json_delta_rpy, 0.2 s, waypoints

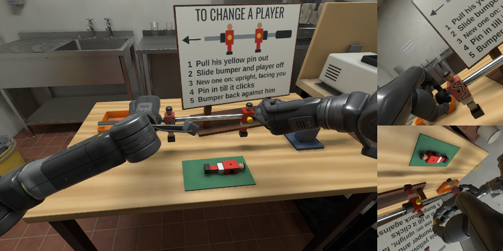R 570 -187 206, 99 13 -8, -15 81 -57, 6, tips 15 35 124, 24 57 126, 5 55 125, -10 43 56, -22 42 51. L 611 112 131, 57 8 -82, -81 -10 -58, 13, tips 15 -27 124, 15 -66 126, 6 -44 68, -10 -40 60, -21 -40 55. Camera 166 1 436, 81 2 -59, 3 -100 -1

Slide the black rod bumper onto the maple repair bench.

{"right": {"position": {"x": 0.1, "y": 0.2, "z": 0.7}, "grip": 0.00, "thumb": {"thumb_x": 3.0, "thumb_y": 21.5, "thumb_z": -8.7}, "index": {"index_x": -2.7, "index_y": -14.7, "index_z": -6.0}, "middle": {"middle_x": -0.1, "middle_y": -8.3, "middle_z": -4.0}, "ring": {"ring_x": -0.1, "ring_y": 0.3, "ring_z": -0.2}, "little": {"little_x": 0.4, "little_y": 0.0, "little_z": 0.0}}, "left": {"position": {"x": -5.7, "y": 43.4, "z": 0.9}, "rotation": {"roll": -0.1, "pitch": 0.0, "yaw": 0.0}, "grip": 0.00, "thumb": {"thumb_x": 0.9, "thumb_y": -16.6, "thumb_z": -4.9}, "index": {"index_x": 2.3, "index_y": 17.9, "index_z": -5.7}, "middle": {"middle_x": 0.0, "middle_y": 0.0, "middle_z": -2.5}, "ring": {"ring_x": 0.0, "ring_y": -0.5, "ring_z": -2.6}, "little": {"little_x": 0.2, "little_y": 0.0, "little_z": -0.9}}}
